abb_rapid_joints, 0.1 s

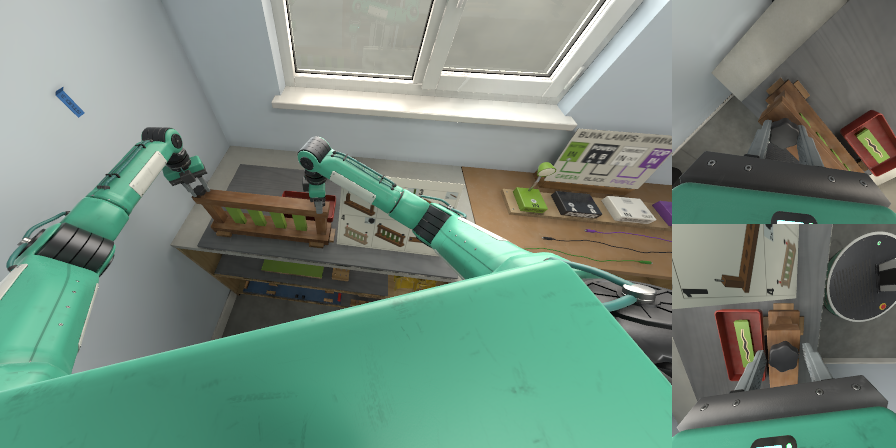R joints 46 15 -52 85 44 -104 150, 611 -68 1016, 0 0 -100, -98 18 0, 54. L joints 63 27 -58 49 60 -87 -146, 764 340 1014, 0 0 -100, 32 -95 0, 36. Torso joints 847. Base. Camera 126 -15 1625, 53 -12 -84, -22 -97 0
T_ROB_R: MoveAbsJ [46.4,14.6,-52.0,85.3,44.2,-104.5,150.1], vmax, fine, tool0;
T_ROB_R: g_MoveTo 54.3;
T_ROB_L: MoveAbsJ [63.0,27.4,-58.0,48.6,60.1,-87.4,-146.4], vmax, fine, tool0;
T_ROB_L: g_MoveTo 36.1;
Set_torso [847.3];
Set_base [0.0,0.0,0.0];

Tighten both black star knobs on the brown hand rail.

T_ROB_R: MoveAbsJ [49.2,16.4,-56.5,85.2,48.4,-102.0,125.6], vmax, fine, tool0;
T_ROB_L: MoveAbsJ [63.0,27.5,-58.1,48.6,60.1,-87.3,-147.3], vmax, fine, tool0;
T_ROB_L: g_MoveTo 0.4;
Set_base [0.0,0.1,0.0];
